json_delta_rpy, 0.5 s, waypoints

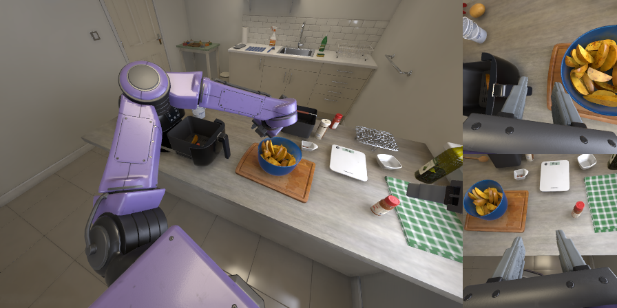R 481 -167 370, 60 24 -76, 37 -93 0, 50. L 588 280 254, 42 49 -77, 10 -86 -50, 39. Base. Head 38 46. Camera 114 50 644, 54 43 -72, 62 -78 0

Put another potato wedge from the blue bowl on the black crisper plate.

{"right": {"position": {"x": -0.3, "y": 0.0, "z": 0.1}}, "left": {"position": {"x": 36.1, "y": -13.7, "z": -33.7}, "rotation": {"roll": -0.8, "pitch": 16.4, "yaw": -32.1}}, "head": {"pan": -0.1, "tilt": 0.0}}
